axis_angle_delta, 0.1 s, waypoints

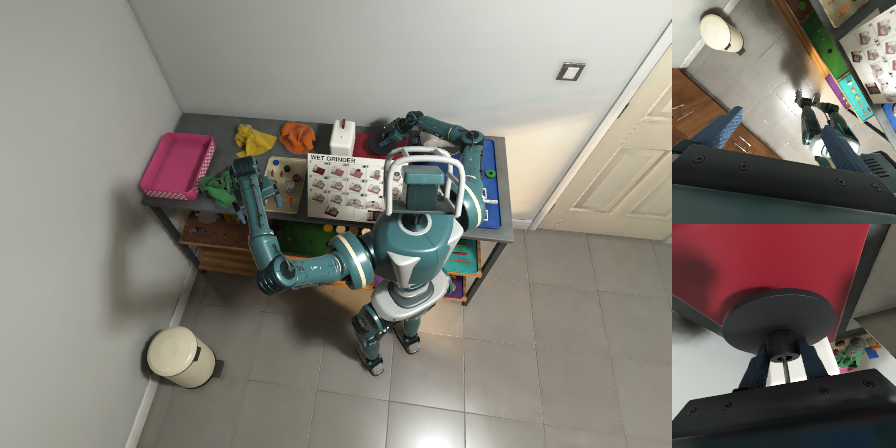R 641 -294 139, 42 46 -78, -74 68 0, 40. L 293 393 519, 0 0 -100, 0 -100 0, 110. Base. Camera -458 485 1578, 48 -22 -85, -48 -88 -4

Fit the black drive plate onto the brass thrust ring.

right position: 0.1 0.1 -3.1; rotation: -0.19 -0.57 -0.80 0.6; gripper: 3.0
left position: 0.1 0.0 -0.1; rotation: -0.08 1.00 -0.05 0.1
base: 0.1 0.0 0.0
